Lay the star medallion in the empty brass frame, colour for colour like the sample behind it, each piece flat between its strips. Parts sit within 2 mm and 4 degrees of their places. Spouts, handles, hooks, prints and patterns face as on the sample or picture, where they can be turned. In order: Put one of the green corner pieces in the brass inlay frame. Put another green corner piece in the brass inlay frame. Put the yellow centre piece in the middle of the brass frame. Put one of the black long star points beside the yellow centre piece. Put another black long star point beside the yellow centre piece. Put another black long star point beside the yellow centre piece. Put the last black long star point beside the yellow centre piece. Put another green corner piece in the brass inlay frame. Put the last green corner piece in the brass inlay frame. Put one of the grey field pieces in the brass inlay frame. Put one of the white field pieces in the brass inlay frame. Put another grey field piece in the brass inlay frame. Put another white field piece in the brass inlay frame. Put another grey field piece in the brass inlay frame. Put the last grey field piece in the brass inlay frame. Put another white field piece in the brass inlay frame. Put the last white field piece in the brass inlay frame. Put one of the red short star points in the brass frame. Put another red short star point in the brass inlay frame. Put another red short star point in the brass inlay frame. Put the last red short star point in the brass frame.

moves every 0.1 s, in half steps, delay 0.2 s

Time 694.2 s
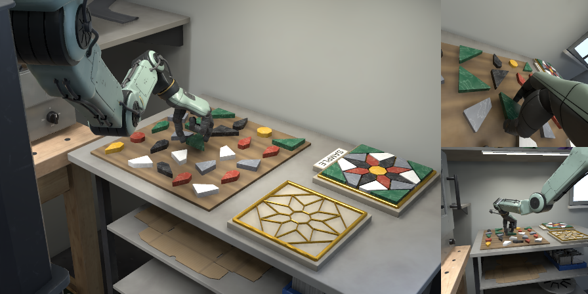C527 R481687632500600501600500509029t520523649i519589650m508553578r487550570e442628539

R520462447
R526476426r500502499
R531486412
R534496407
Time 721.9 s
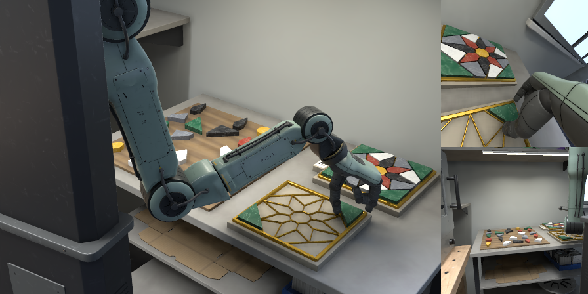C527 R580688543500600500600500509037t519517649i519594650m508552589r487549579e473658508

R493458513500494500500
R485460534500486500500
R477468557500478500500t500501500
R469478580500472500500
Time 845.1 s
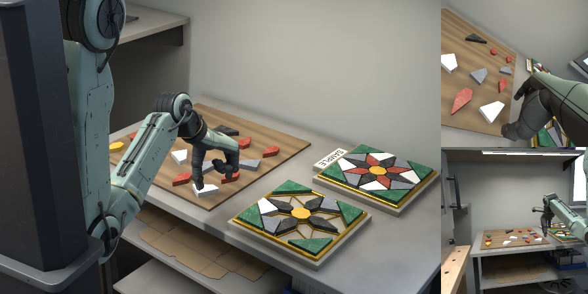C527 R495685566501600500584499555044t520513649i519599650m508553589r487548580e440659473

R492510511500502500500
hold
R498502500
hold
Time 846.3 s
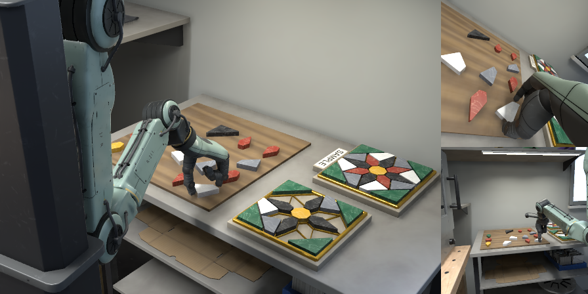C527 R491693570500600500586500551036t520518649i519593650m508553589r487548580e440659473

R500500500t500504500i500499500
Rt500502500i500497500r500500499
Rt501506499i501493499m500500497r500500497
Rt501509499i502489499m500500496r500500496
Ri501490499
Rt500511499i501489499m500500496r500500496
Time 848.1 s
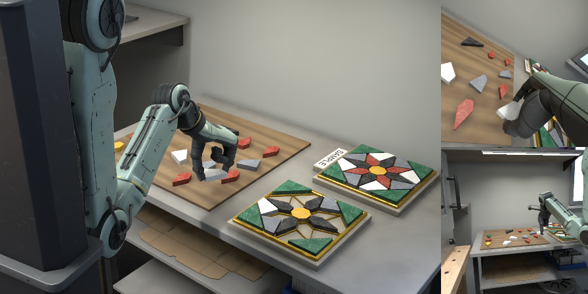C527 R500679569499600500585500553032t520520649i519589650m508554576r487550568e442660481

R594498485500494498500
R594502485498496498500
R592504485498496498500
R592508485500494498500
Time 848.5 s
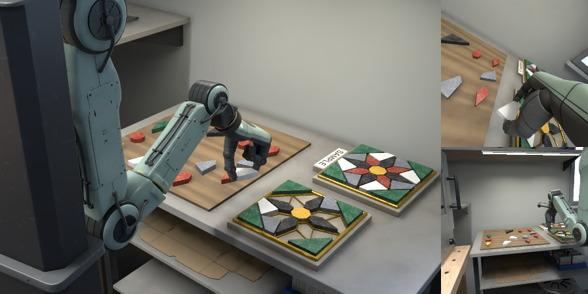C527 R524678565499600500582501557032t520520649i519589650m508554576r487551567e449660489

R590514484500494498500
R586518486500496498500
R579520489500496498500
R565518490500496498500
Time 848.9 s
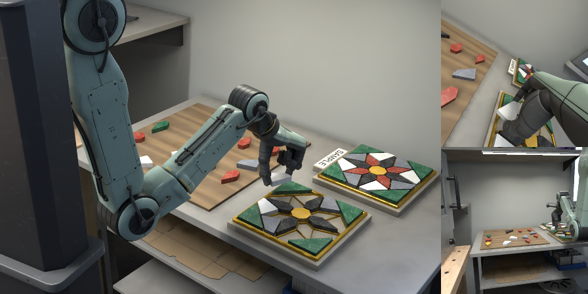C527 R542681562499600500580501560032t520520649i519589650m508554576r487551567e459658494

R549516491
R529512495500498498500
R516506499
R506504499
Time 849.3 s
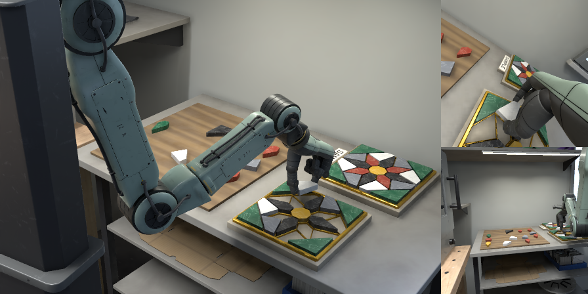C527 R555685560499600500578500563032t520520649i519589650m508554576r487551567e465657496

hold
hold
hold
hold
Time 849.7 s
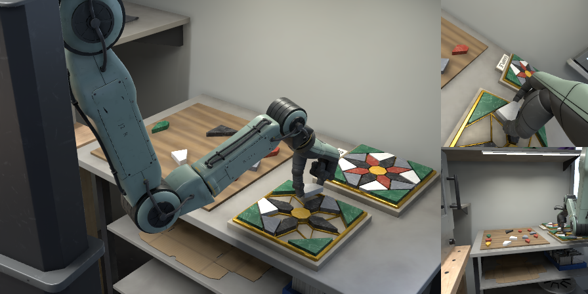C527 R556686560500600500578500563032t520520649i519589650m508554576r487551567e466657496

R500504502
R500510502
R498514500498500500500
R498514500
R500512500
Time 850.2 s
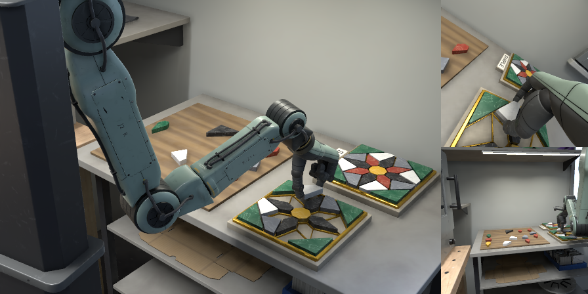C527 R556688560500600500578500563032t520520649i519589650m508554576r487551567e465657496

R502508500
hold
hold
hold
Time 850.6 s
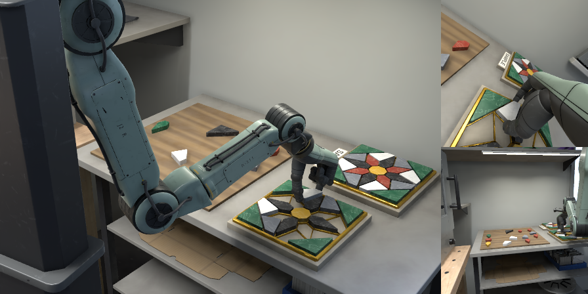C527 R556690560500600500578500563032t520520649i519589650m508554576r487551567e465657496

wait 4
Rt500506499i501494499
Rt500501500i500499500
Rt500499500i500501500
hold
R500500500t500499500i500501500
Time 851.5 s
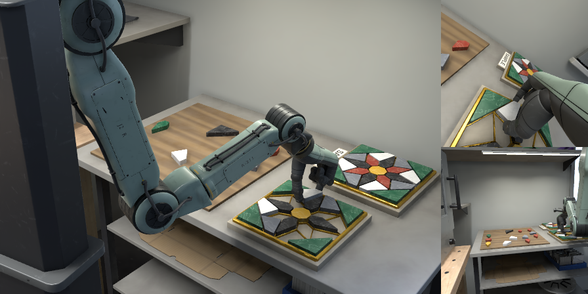C527 R556690560500600500578500563033t519519649i519590650m508554576r487551567e465657496

Rt500499500i500501500
Rt500496500i500504500
Rt500493500i500509500m500499506r500498505
Rt500495500m500499507r500497508
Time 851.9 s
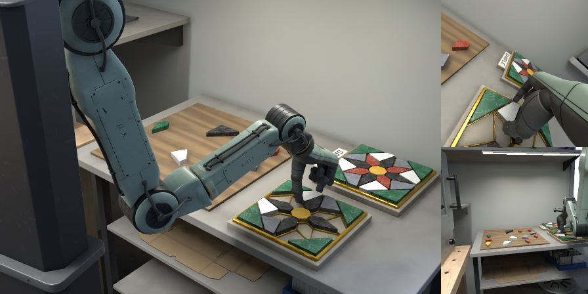C527 R556690560500600500578500563036t519518649i519592650m508554576r487551567e465657496

Ri500505500m500501508r500497508
Ri500501500m500500507r500499507
Rm500500506
Rm500499505r500501503
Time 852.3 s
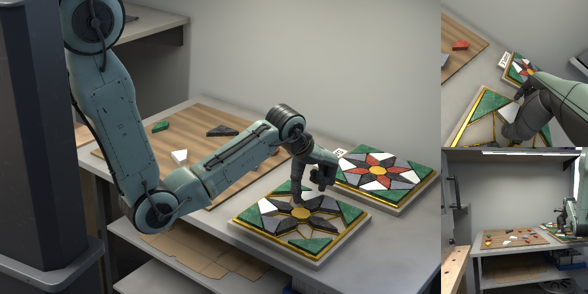C527 R556690560500600500578500563044t519513649i519599650m508553585r487548576e465657496

hold
R498492500r500500501
R498482500
R498470502
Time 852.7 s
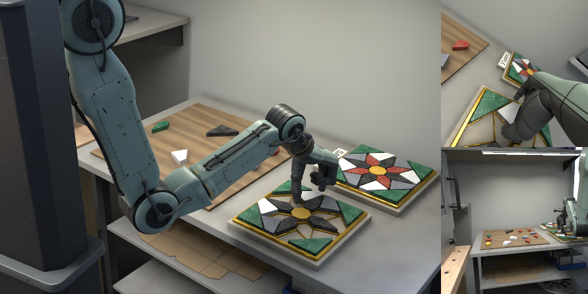C527 R556690560500600499578500563044t519513649i519599650m508552589r487549579e465657496

R495460505
R484458511500504500500
R463464522500508500500
R445472534500510500500
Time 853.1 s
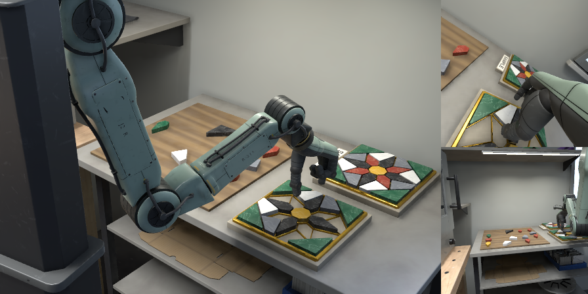C527 R555682561500600500578500562044t519513649i519599650m508552590r487548580e466657497

R430482546500512500500
R421492552500514502500
R419498552500516502500
R419500552500516502500
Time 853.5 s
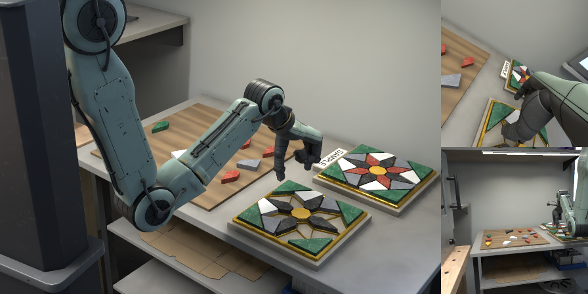C527 R542677569501600500583499555044t519513649i519599650m508552590r487548580e460658498

R419500552502516500500
R419502552502514500500
R419506552500514502500
R421510552500516502500
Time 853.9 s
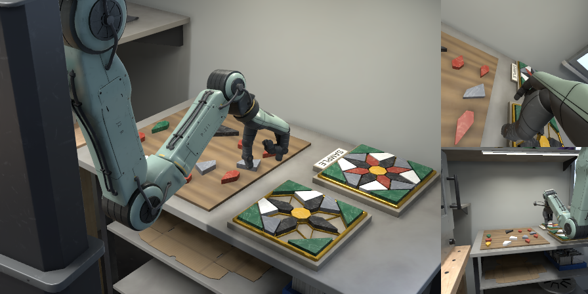C527 R522677582501600500590499543044t519513649i519599650m508552590r487548580e454658500

R421518552500516502500
R423524551500514502500
R426528547500512500500
R435530541500512500500
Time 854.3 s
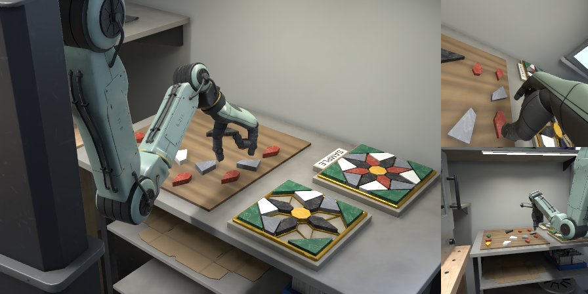C527 R504681593500600500595500531044t519513649i519599650m508552590r487548580e451658505

R449526533502510502500
R463520524502506502500
R479516514500504502500
R489510506
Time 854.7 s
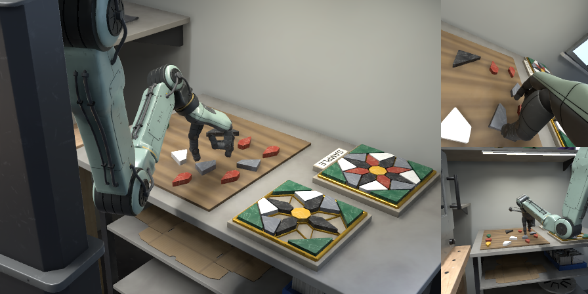C527 R493686600500600500597499524044t519513649i519599650m508552590r487548580e449657509

R495504503
R500502500
hold
R500500500
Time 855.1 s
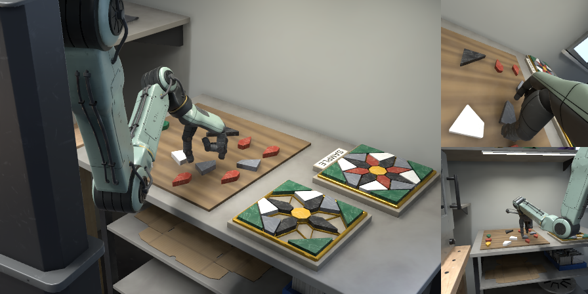C527 R491688602500600500597500523044t519513649i519599650m508552590r487548580e448657510

hold
hold
R500512500t500502500i500499500
R500524500t500505500i500496500
R500524500t500505500i500495500
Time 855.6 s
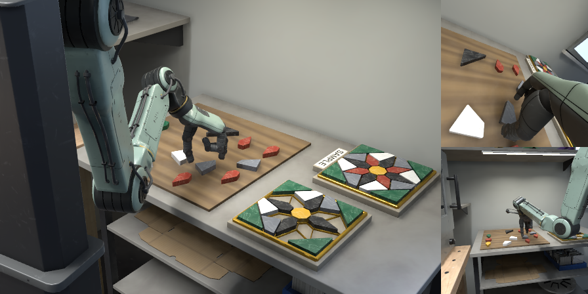C527 R491689602500600500597500523044t519513649i519599650m508552590r487548580e448657509

R500518500t500505500i500495500
R500510500t500504500i500495500
Rt500504500i500495500
Rt500504500i500494500
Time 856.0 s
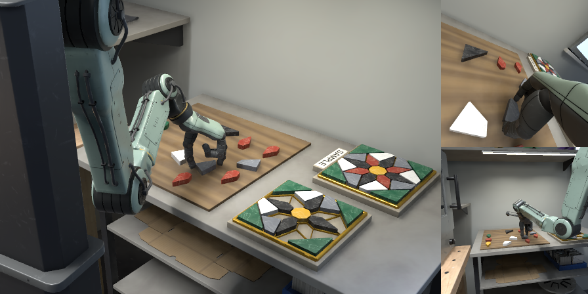C527 R491693602500600500597500523035t519519649i519593650m508552590r487548580e448657509

Rt501500500i500498500
Rt501504499i501495499m500500499r500500499
Rt500508499i501491499m500499496r500500496
Rt500510499i501490499
Ri501491499m500500496r500500496
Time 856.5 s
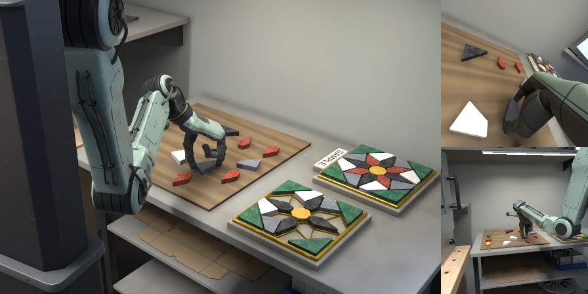C527 R491693602500600500597500523033t520519648i519590650m508552589r487548579e448657508

Rt500512499i501489498m500500496r500500497
Rm500500496r500500497
R500498500m500500496r500501497
R500486500
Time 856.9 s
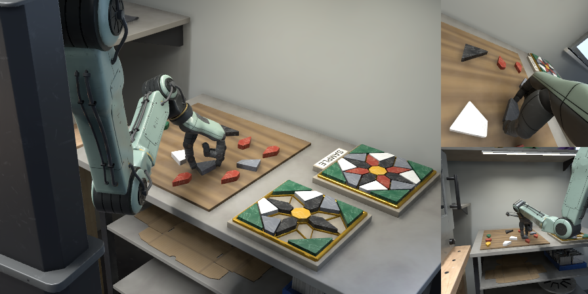C527 R491693602500600500597500523031t519520649i519589650m508552584r487548574e448657508

R502470498m500500496r500501497
R505456495
R510448488500502500500m500501497r500501497
R523450474500508500500
